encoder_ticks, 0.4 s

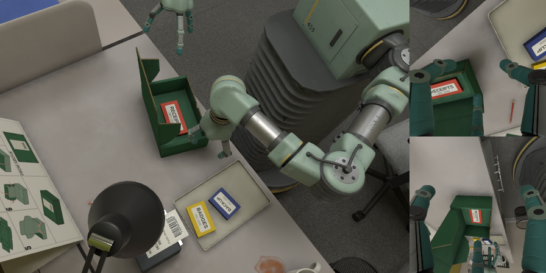R joints 95 52 -85 114 -115 95 71, 489 -200 919, 18 24 -95, -80 60 0, 142, tips 0 -82 146, 71 41 147, -71 41 147. L joints 89 34 -89 102 -126 110 131, 495 145 850, 0 -1 -100, -14 99 -1, 81, tips 0 49 146, 42 -24 146, -42 -24 146. Torso joints 262. Base. Camera 762 448 1660, -28 -36 -89, -91 39 13
3130,2642,1076,3345,737,3126,2856,142,0,-82,146,71,41,147,-71,41,147,3065,2432,1036,3213,613,3300,3542,81,0,49,146,42,-24,146,-42,-24,146,262,0,0,2048

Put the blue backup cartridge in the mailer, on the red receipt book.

3130,2642,1076,3345,736,3126,2856,142,0,-81,147,71,41,147,-71,41,147,3058,2579,1029,3202,617,3284,3481,82,0,49,146,42,-24,146,-42,-25,146,262,0,0,2048
